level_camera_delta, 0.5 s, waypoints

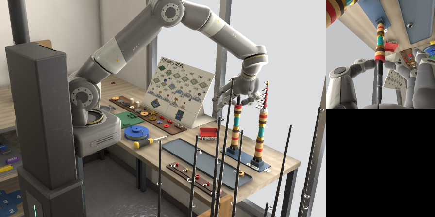R 328 614 1494, -5 87 48, -100 -2 -8, 21, tips 0 -25 158, 30 95 176, 0 19 160, -30 94 176. Base. Camera 856, 1 39 92, 100 -1 0

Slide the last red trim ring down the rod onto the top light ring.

R500500500500500500508t500496500i500505498m500506500r500505498 B500500500
